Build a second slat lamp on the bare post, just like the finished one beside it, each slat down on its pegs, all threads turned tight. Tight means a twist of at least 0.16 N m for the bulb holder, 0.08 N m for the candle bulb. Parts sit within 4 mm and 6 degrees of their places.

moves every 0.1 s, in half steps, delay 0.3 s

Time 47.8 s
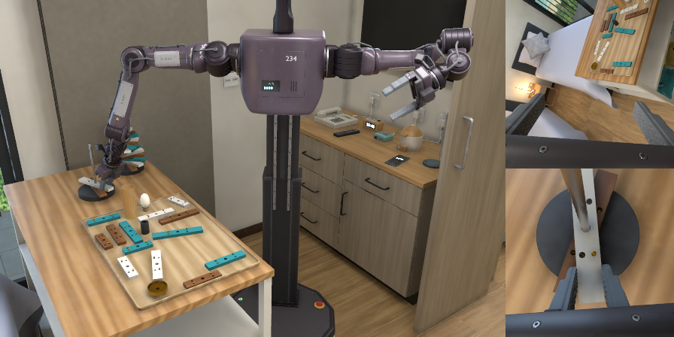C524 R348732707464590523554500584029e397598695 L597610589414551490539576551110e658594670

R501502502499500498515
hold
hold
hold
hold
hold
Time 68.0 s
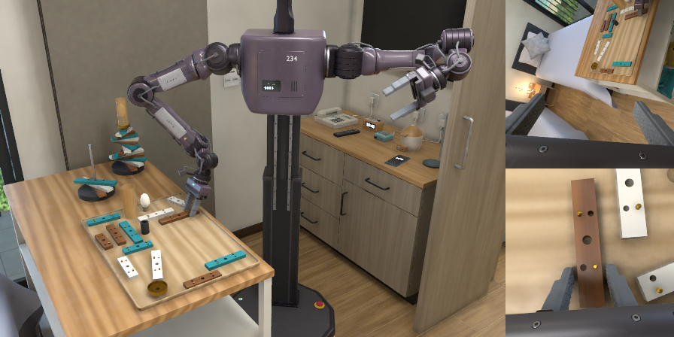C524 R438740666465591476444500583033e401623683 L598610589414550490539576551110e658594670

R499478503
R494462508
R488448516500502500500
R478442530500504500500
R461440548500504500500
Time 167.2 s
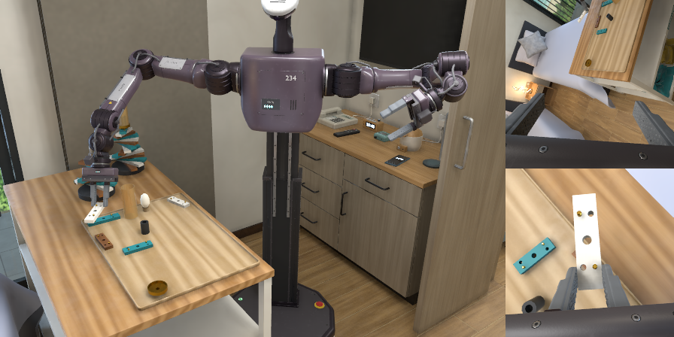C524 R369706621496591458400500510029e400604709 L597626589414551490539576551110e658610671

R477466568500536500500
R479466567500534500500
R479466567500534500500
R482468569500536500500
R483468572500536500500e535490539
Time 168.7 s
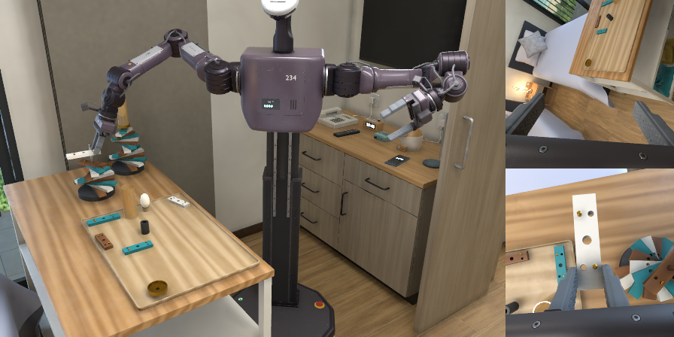C524 R352680681462591482457500590029e428591743 L598627589414551490539576551110e658610670

R494498533500512500500e505452484
R494498533500512500500e497402451
R497498537500512500500e492384423
R494500554500516500500e492404423
R491502572500520500500e495448451
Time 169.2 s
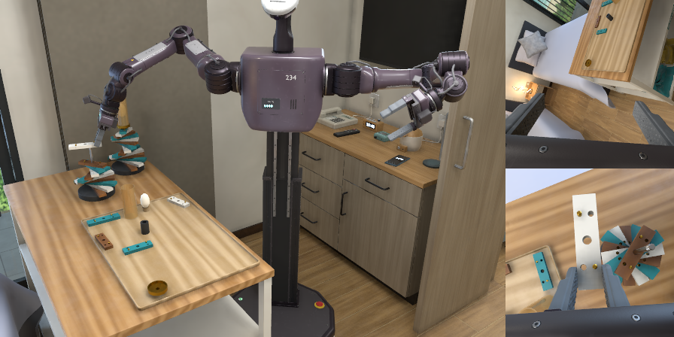C524 R349679694459591488474501597029e432586744 L597627589414551490539576551110e658610670

R489510571500520500500e497486484
R492518559500516500500
R493520538
R497518518501502502500
R501512508
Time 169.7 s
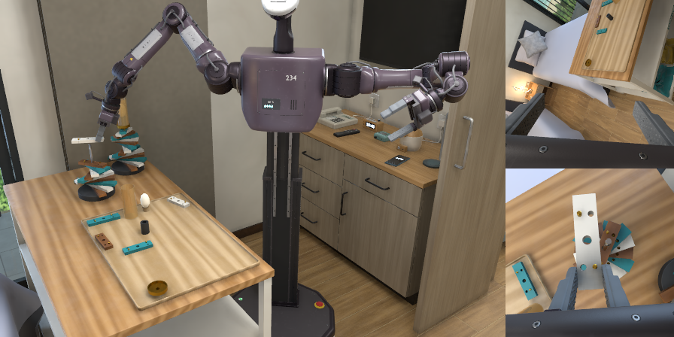C524 R347680709458591496490500599029e430567729 L598627589414551490539576552110e658610670

hold
hold
hold
R501504502
R501510502
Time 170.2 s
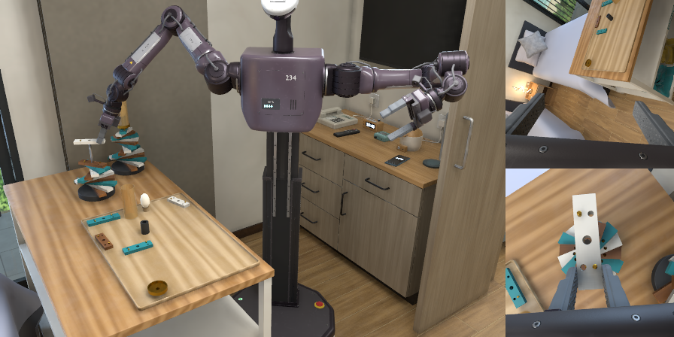C524 R346684715458590497494500600029e429569730 L597626589414551490539576551110e658610670

R500514500501500502500
R500514500503500503500
R500508500503500503500
R501502502
hold
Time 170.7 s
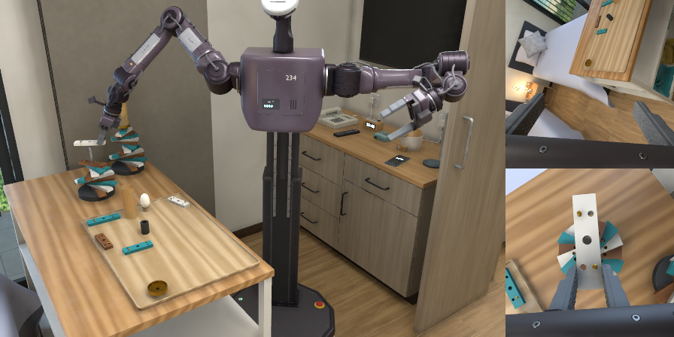C524 R346686715457590498494500600029e428570730 L598626589414551490539576551110e658610670

hold
R503504501501500502500
R503508501504500505500
R503512501
R503516501
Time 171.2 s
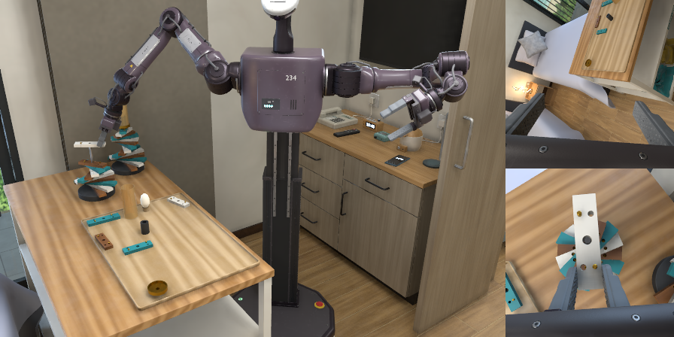C524 R346687715456590499494498600029e427570730 L598626589414551490539576551110e658610670

R503518501496500493500
R501518502493500490500
R501526502494500494500
R501536502
R501542502
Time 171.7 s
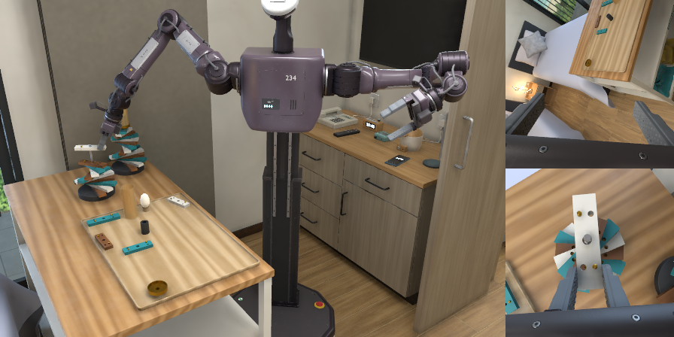C524 R346691714456590499494498600029e426572730 L597626589414551490539576551110e658610670

R501540502
R501532502
R501524502
R501516502
R503512501
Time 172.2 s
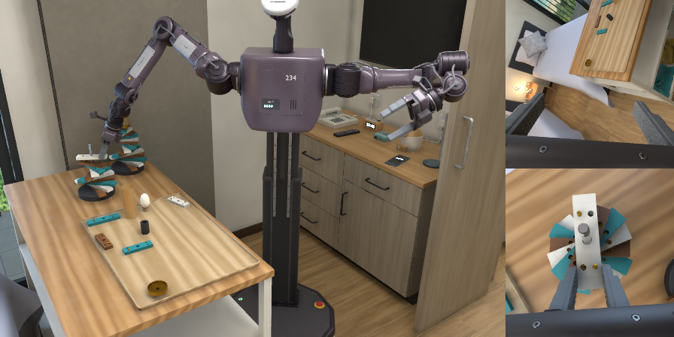C524 R346702714458591497493500600029e421578730 L597626589414551490539576551110e658610670

R503506501
hold
hold
R500500500500500500515
hold
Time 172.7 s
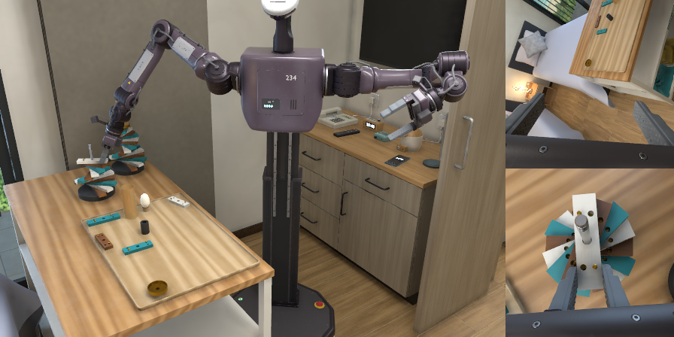C524 R346705715457590497494500600029e419581729 L598627589414551490539576551110e658610670

hold
R501500502
hold
R501500502
R503498501
R509486501
R516472503
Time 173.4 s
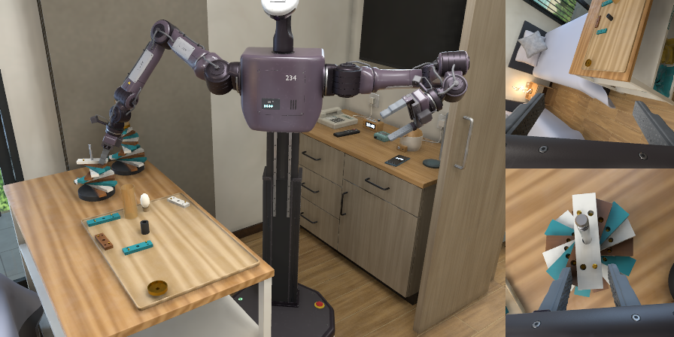C524 R346705715457590497494500600044e419581729 L597626589414551490539576551110e658610670

R519468500499506498500e523478512
R521472493499512498500
R517484482499522498500
R512496471501530496500
R507508462500534494500
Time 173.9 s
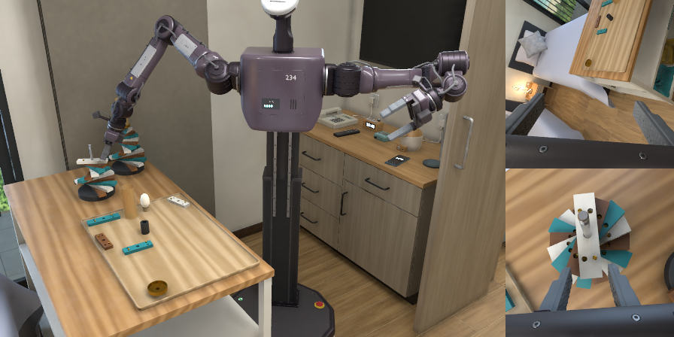C524 R350700714458591498497501600044e422578731 L598626589414551490539576551110e658610670

R504514461498536494500
R502516466498536494500
R501516470498536494500
R501516470498538494500
R501516470498538494500
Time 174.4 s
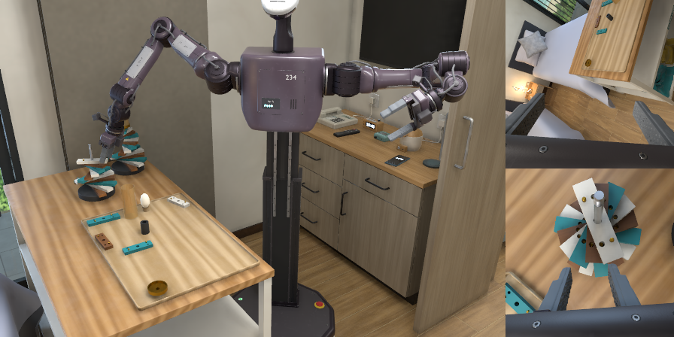C524 R352701705463592510527501596044e419579728 L597627589414551490539576552110e658610670

R499516471496538495500
R500516473496536495500
R500516475497536497500
R500514475497536497500
R498514475496536495500
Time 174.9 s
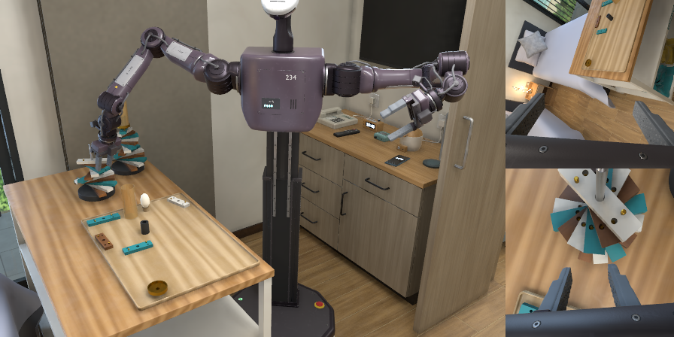C524 R352705696473594519560500580044e410587721 L597627589414551490539576551110e658610670

R500516475496538495500
R500514475495538497500e483536478
R500514475495536497500
R501514477495536497500
R501514477496536499500
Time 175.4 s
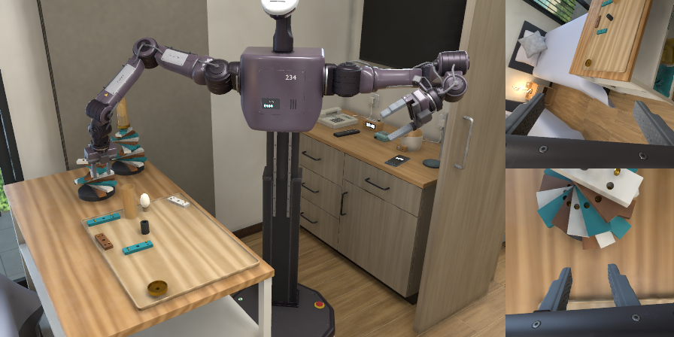C524 R352710689485596523584500554044e403595713 L597626589414551490539576551110e658610671

R501514477496536499500
R499514477495536497500
R498514475493536498500
R500514475494538500500
R500514475496538499500
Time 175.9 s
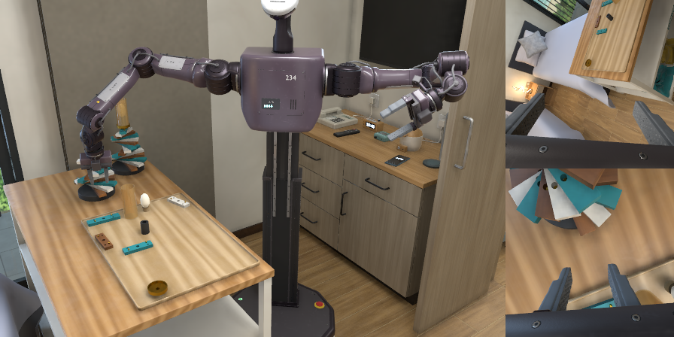C524 R351714681495597523598500521044e400603707 L597626589414551490539576551110e658610670

R500514475496536499500
R500514475494536502500
R502512474494536502500
R502512474494536502500
R500514473494536502500
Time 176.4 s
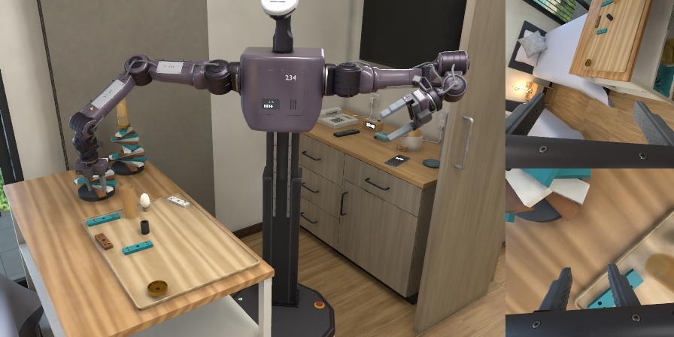C524 R351719674503598518599499485044e397608700 L597626589414551490539576551110e658610671

R501516470494536502500
R501514470495536504500
R501514470495536504500
R501514470495538504500
R502514468497538503500
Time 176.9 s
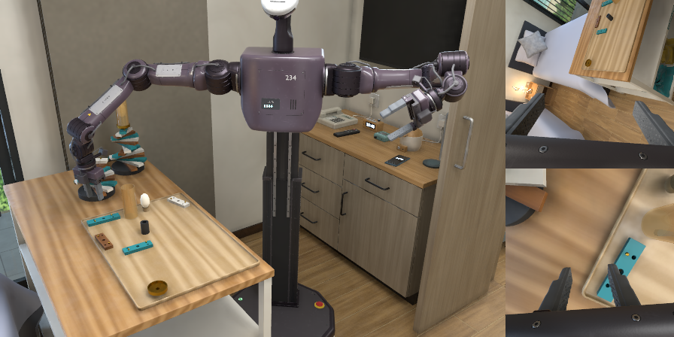C524 R351723666507599511588500452044e396612695 L597626589414551490539576551110e658610671

R502514466497536503500
R502516466495534504500
R502516468495532504500
R502514474497524503500
R503514482499516503500
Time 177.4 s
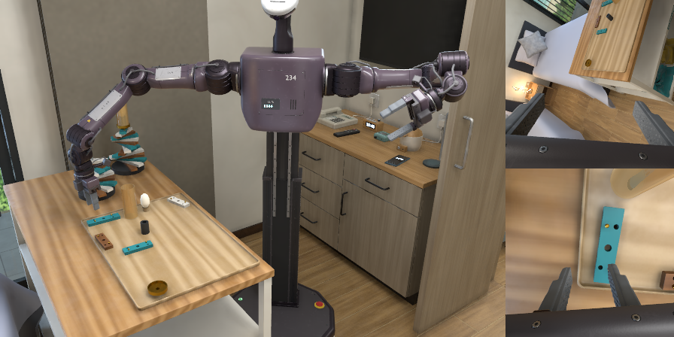C524 R351728656506600505565500424044e396615690 L597626589414551490539576551110e658610671

R502518487501510502500
R502518493
R501512497
hold
hold
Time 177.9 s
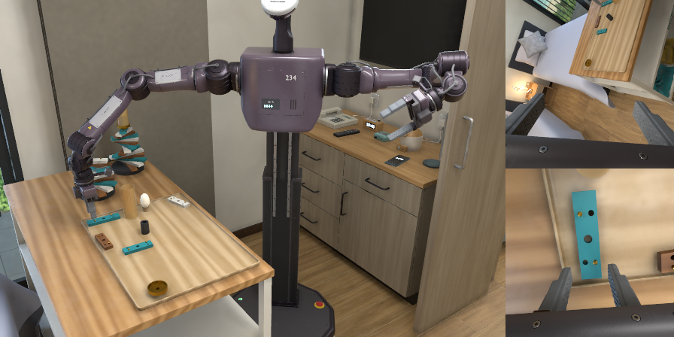C524 R351733650505600503551500414044e396618685 L597626589414551490539576551110e658610671

hold
R501512502
R499528503498500501500
R501532502
R501526502
R501514502
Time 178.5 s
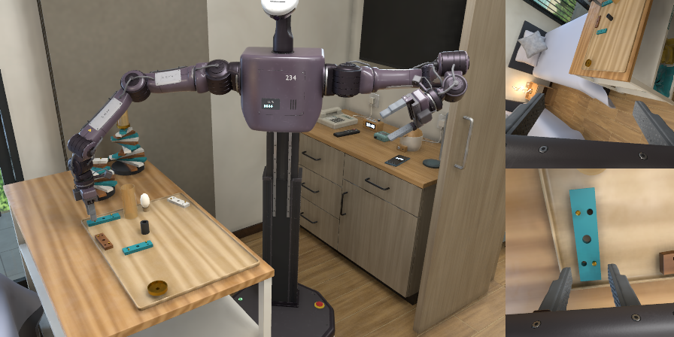C524 R351735650505600503551500414044e396620683 L597626589414551490539576551110e658610671

hold
hold
hold
hold
R502498499500500500460
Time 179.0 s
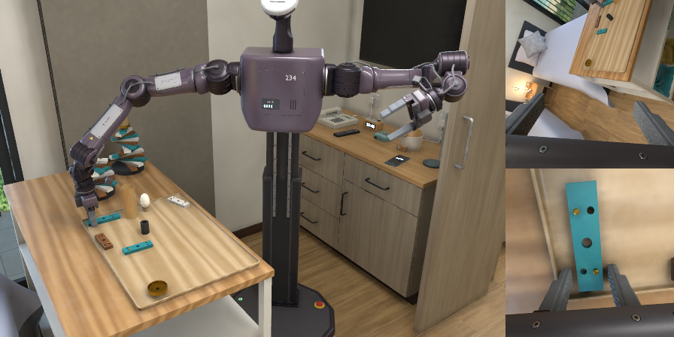C524 R351741650505600502551500414044e397623681 L597626589414551490539576551110e658610671

R503498501500500500460
R501498502500500500460
R501498502
R503498501500500500460
hold
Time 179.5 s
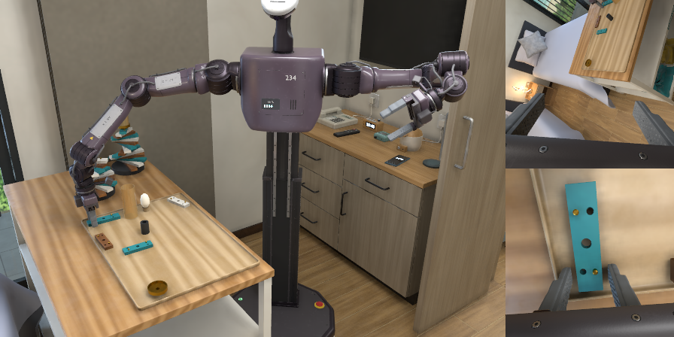C524 R351741650505600502551500414044e397623681 L597626589414551490539576551110e658610671

hold
hold
R501490502
R501476502
R501462502500494500500
R503452503500486500500
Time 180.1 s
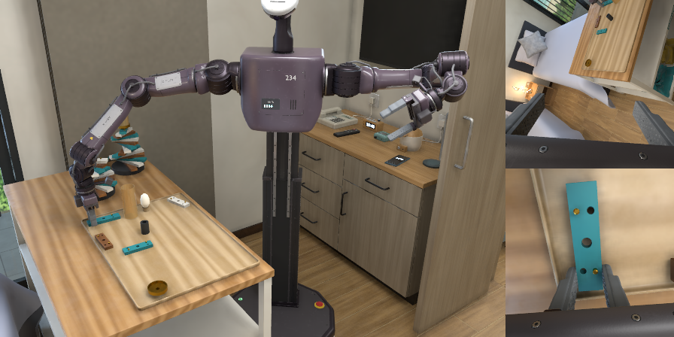C524 R351741650505600503551500414029e397623681 L597626589414551490539576551110e658610671

R502450506500480500500
R502450506500472500500
R502450506500466500500
R501452508500466500500
R499454511500464500500
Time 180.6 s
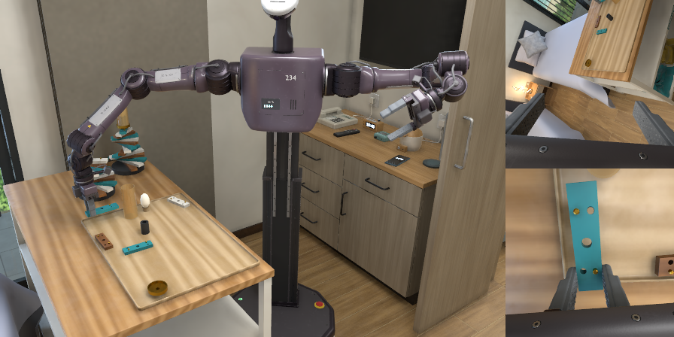C524 R351729650504600503561500421029e396617686 L597626589414551490539576551110e658610671

R500456515500464500500
R501458516500464500500
R501460516500464500500
R500464519500464500500e502496520
R498466521500464500500
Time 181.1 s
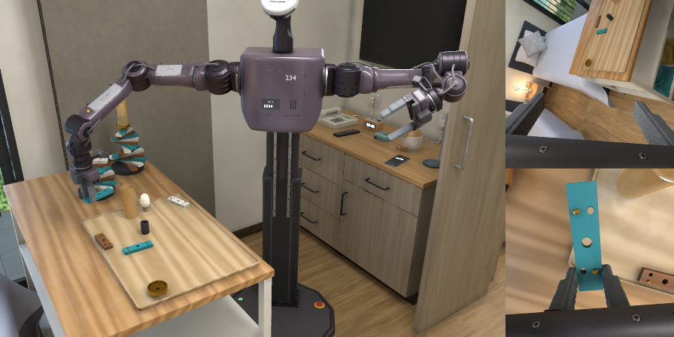C524 R350717653503600504584500446029e396612694 L597626589414551490539576551110e658610671

R500468521500464500500
R499468523500464500500
R500470525500464500500
R500474527500466500500
R500474527500464500500
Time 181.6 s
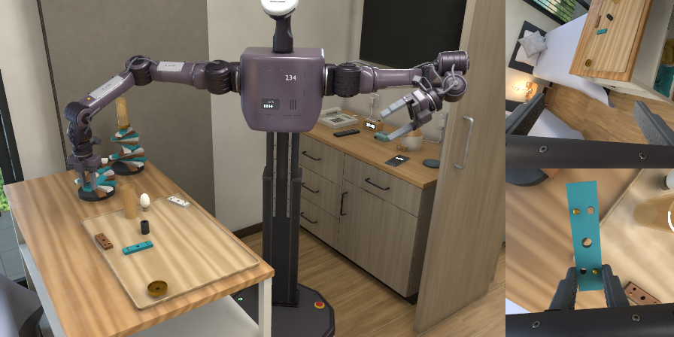C524 R350707658501600505598500479029e398609701 L597626589414551490539576551110e658610671

R499474530500464500500
R498476528500464500500
R499478530500464500500
R501478529500464500500
R500478527501464502500
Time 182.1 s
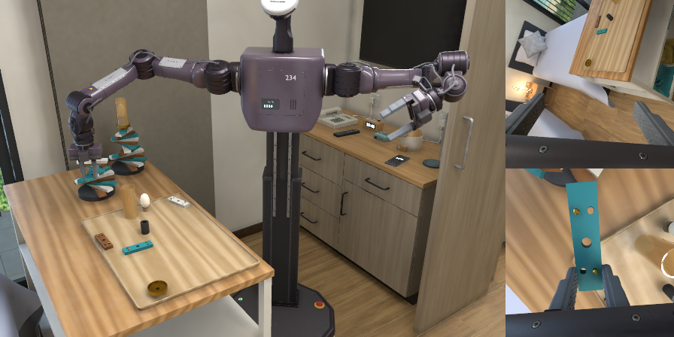C524 R349700665500600505599500513029e400605708 L597626589414551490539576551110e658610671

R499478530501464502500
R499478530500464500500
R499478530500464500500
R499478530500466500500
R499478530500466500500
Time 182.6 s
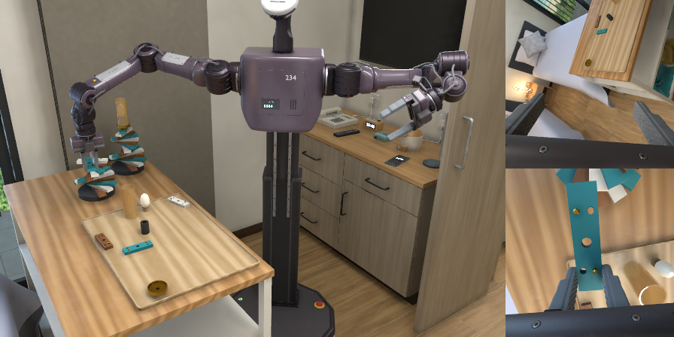C524 R349694673497600504588500547029e403600714 L597626589414551490539576551110e658610671

R499480530500464500500
R499480530500464500500
R500478532500464500500
R500480532500464500500
R500482532500464500500
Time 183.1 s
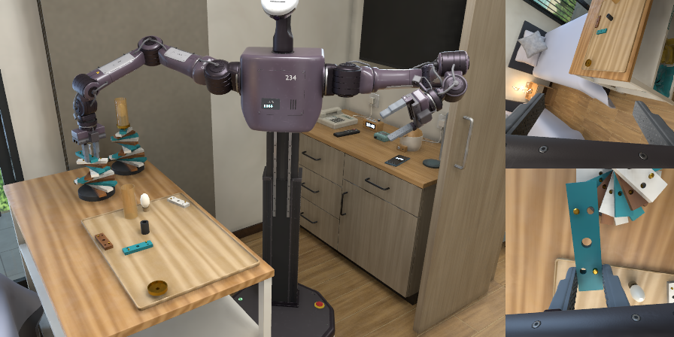C524 R348689680496600503567500574029e406594719 L597626589414551490539576551110e658610670

R498482534500464500500
R499482536500464500500
R499482536499464503500
R499484536498464501500
R498484539500464500500
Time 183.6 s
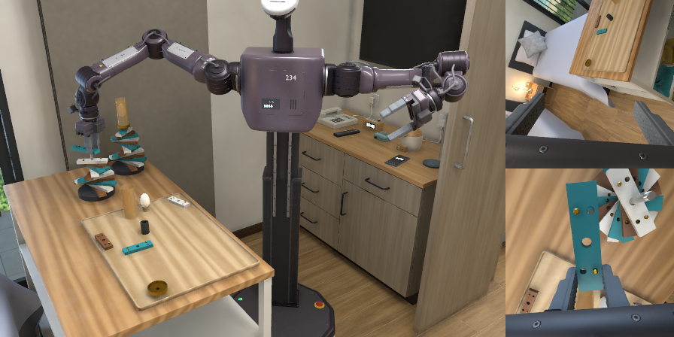C524 R347684689496600502537500593029e410589722 L597626589414551490539576551110e658610670

R498486540500464500500
R498488540500464500500
R497490543501464502500
R497494545501464502500
R498496547500464500500
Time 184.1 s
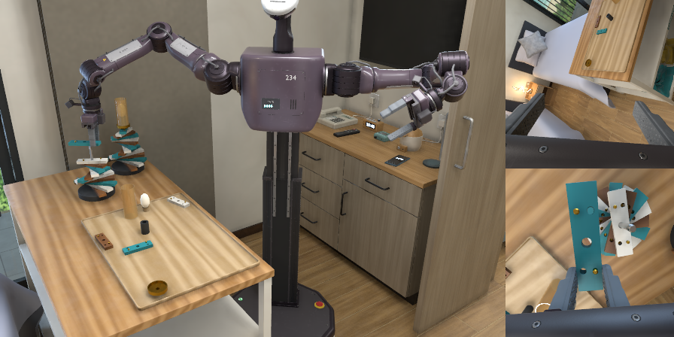C524 R347680699495600500503500600029e414583725 L597626589414551490539576551110e658610670

R497498549500466500500
R497504549500468500500
R497510545500470500500
R499514536500476500500
R500518525500484500500
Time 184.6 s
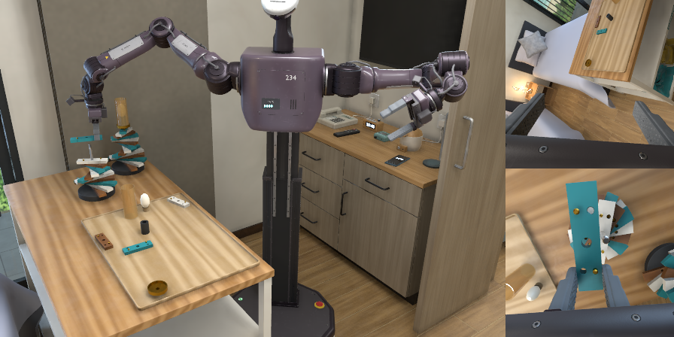C524 R345679713495600498466500594029e417578726 L597626589414551490539576551110e658610670

R500520515
R501516508
R501506504
hold
hold
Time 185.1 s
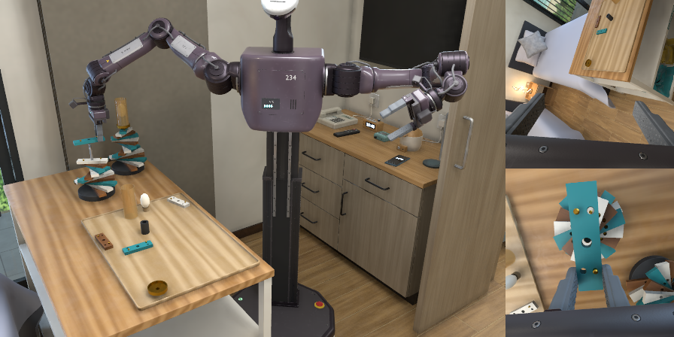C524 R345684719496600497454500589029e417580726 L597626589414551490539576551110e658610670

hold
R503504501
R503510501
R503514501501498504500
R501514502502498506500
hold
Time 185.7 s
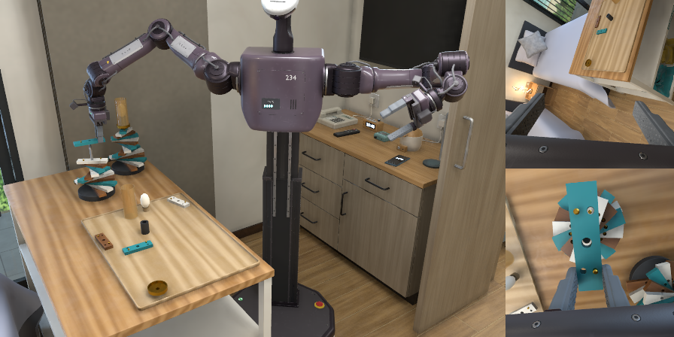C524 R345685719496600498454500589029e416580726 L597626589414551490539576551110e658610670

R503500501
hold
hold
R503504501501500504500
R503508501502500506500
R503512501499500504500
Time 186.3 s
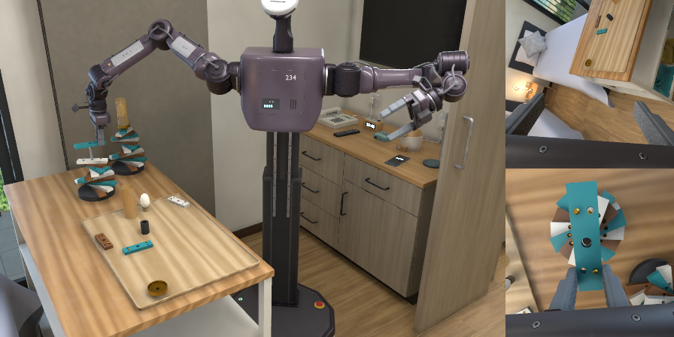C524 R345688719494600498453498588029e417581727 L597626589414551490539576551110e658610670

R503514503
R503518503498500494500
R503522503498500488500
R501532502
R501540502499500496500
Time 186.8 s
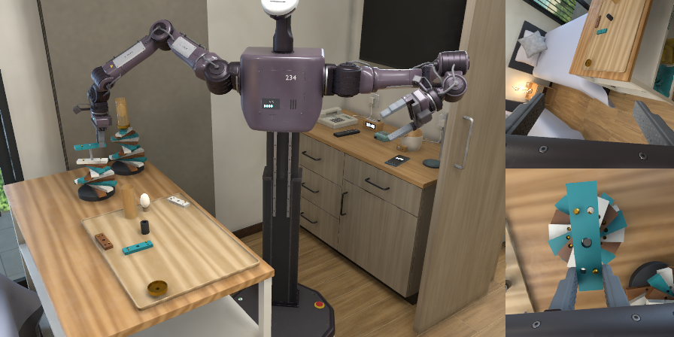C524 R345690719490599498454497588029e417582728 L597626589414551490539576551110e658610670

R503536501
R503528501e495522506
R501520502e495520504
R503514501e496510499
R503508501
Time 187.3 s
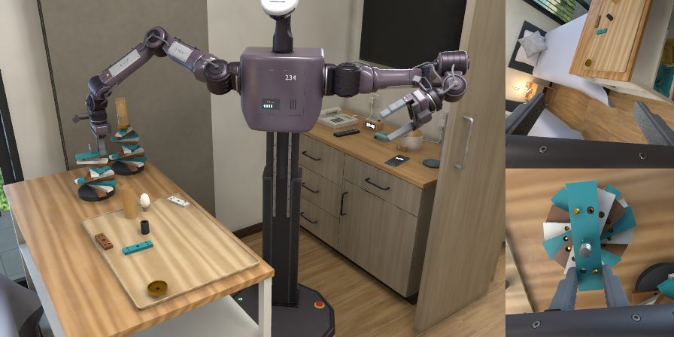C524 R345700719496600497453501589029e412588725 L597626589414551490539576551110e658610670

hold
hold
hold
R503500501500500500511
hold
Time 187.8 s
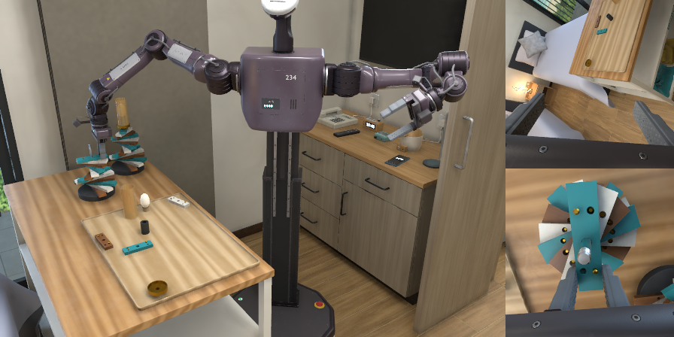C524 R345703719496600497454500589029e412590726 L597627589414551490539576551110e658610670

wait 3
R501500502
R501496502
R508486506
R516474510
R520468504500496500500
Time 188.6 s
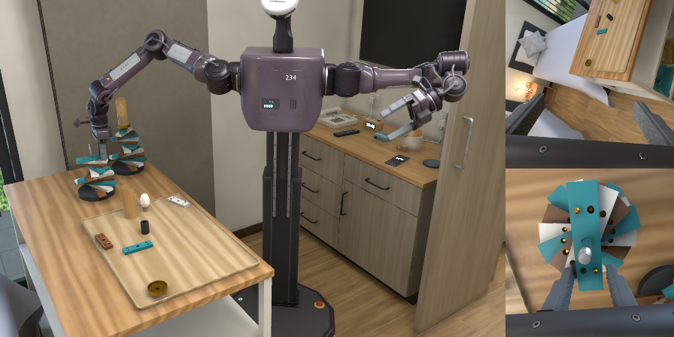C524 R345703719496600497454500589040e412590726 L597626589414551490539576551110e658610670

R523468495500492500500
R524484476500486500500
R519500454500480500500
R516516436500474500500
R513526429500468500500
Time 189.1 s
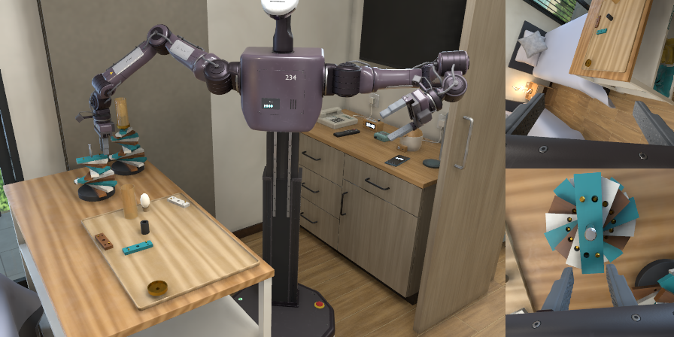C524 R349697719496600497451500587040e416585728 L597626589414551490539576551110e658610670

R511528429500464500500
R510528432500464500500e478516478
R511528436500464500500
R510526438498464501500
R508526441498464501500
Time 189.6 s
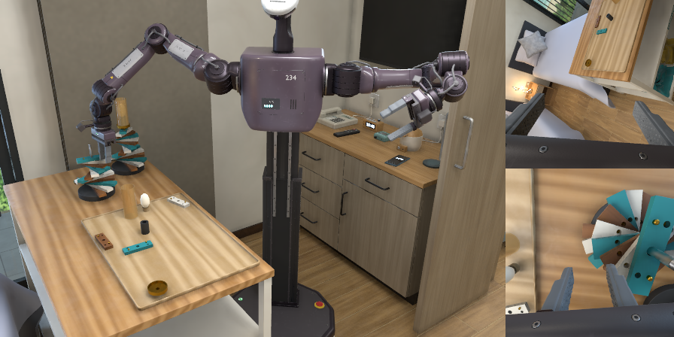C524 R353701702497600497429500571040e412585723 L597626589414551490539576551110e658610670

R508526441500462500500
R508524441500462500500
R507524443500464500500
R507524443498464501500
R509524443498464501500
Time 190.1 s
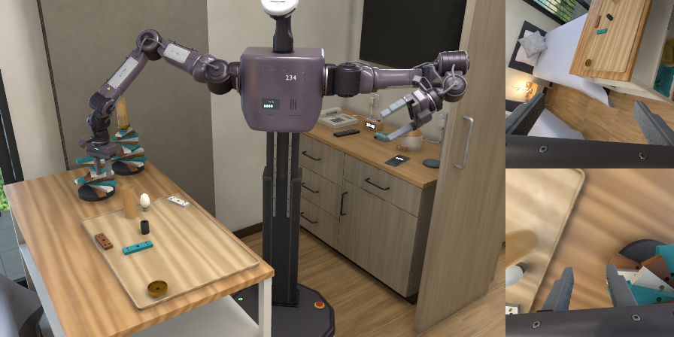C524 R355709684498600495409500541040e406589715 L597626589414551490539576551110e658610670

R509522443500464500500
R508522441500464500500
R508522441501464502500
R510522438501464502500
R511520436498464501500
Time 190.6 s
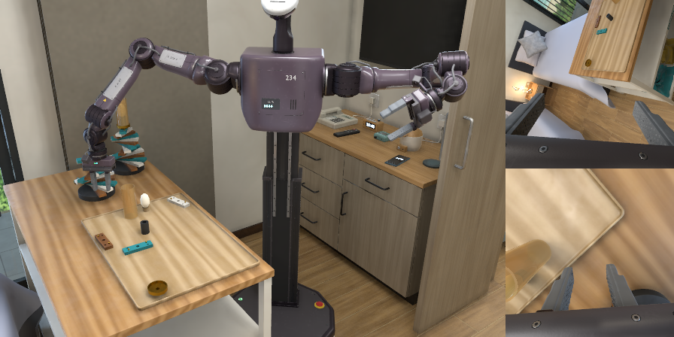C524 R357716667500600495400501507040e401595706 L597626589414551490539576551110e658610670

R510520434498464501500
R512520431500464500500
R515518428500464500500
R513516429500466500500
R512516433500472500500
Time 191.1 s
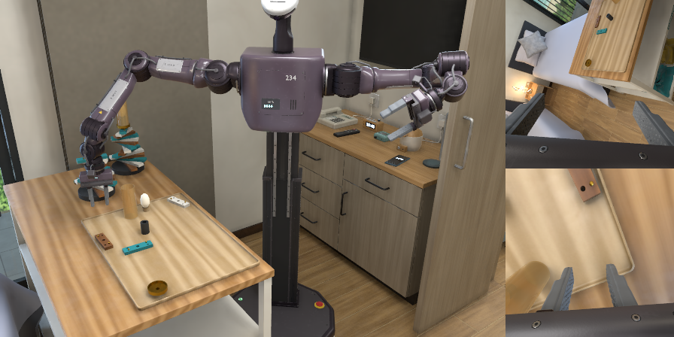C524 R360723649501600495404500472040e397605697 L597626589414551490539576551110e658610671

R512516444500478500500
R511514455499484503500
R508516472499490503500
R504516486
R503510495
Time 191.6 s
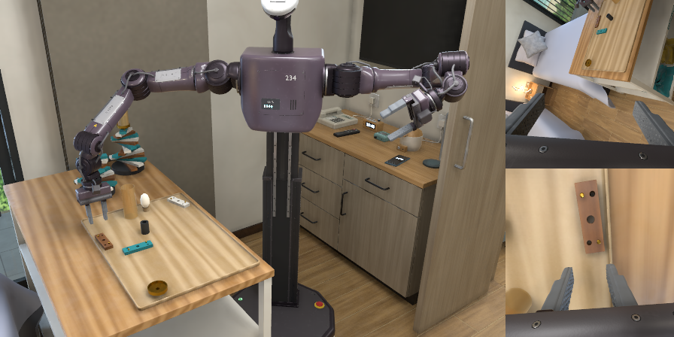C524 R363728630504600496416501445040e396619685 L597627589414551490539576551110e658610671

R502502499
hold
hold
R501506502
R501516502
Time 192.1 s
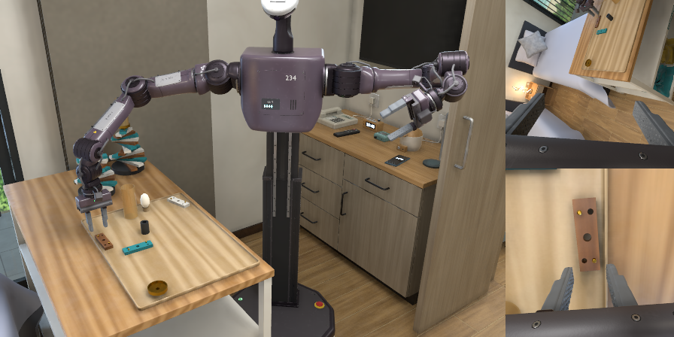C524 R364732625503600495419500441040e397623682 L597626589414551490539576551110e658610671

R501526502
R501528502
R501524502
R501516504e500506485
R503506503500502500500
hold
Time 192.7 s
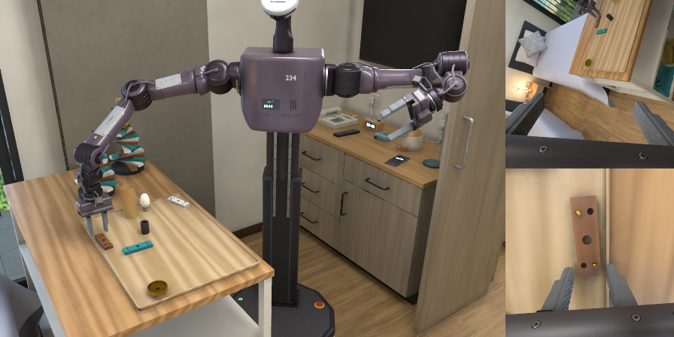C524 R364737625503600495419500441040e397626679 L597626589414551490539576551110e658610671

R501498502
hold
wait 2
R501498502500500500460
hold
hold
